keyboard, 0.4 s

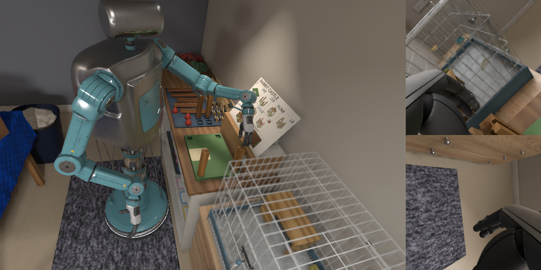R -215 1042 497, -56 83 -3, 56 35 -75, 96, tips 15 -12 123, 21 106 124, 4 106 125. L 316 712 822, 0 100 -2, -21 1 98, 45, tips 15 -17 125, 21 -77 126, 4 -77 125. Base. Camera 1774, 10 65 75, 99 -15 0

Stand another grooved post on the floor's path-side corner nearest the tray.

L> a37 r6 w70 e4
